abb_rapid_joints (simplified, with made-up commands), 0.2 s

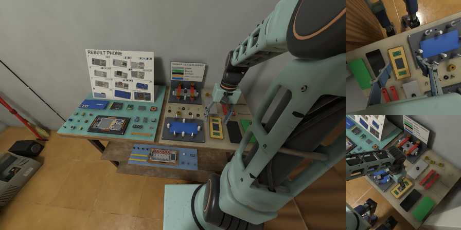R joints 19 10 7 118 -1 59 -3, 383 -82 85, -11 3 -99, 15 99 1, 84. Torso joints 290. Base. Head 0 49. Camera -3 135 559, 66 0 -75, 0 -100 0
MoveAbsJ [19.2,10.0,6.7,117.5,-1.3,59.0,-2.8], v10, fine, tool0;
g_MoveTo 83.8;
Set_torso [289.7];
Set_base [0.0,0.0,0.0];
Set_head [0.0,48.9];

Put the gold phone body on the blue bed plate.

MoveAbsJ [21.5,8.2,5.2,126.3,-0.8,45.9,-6.5], v300, fine, tool0;
Set_base [0.0,-0.1,0.0];
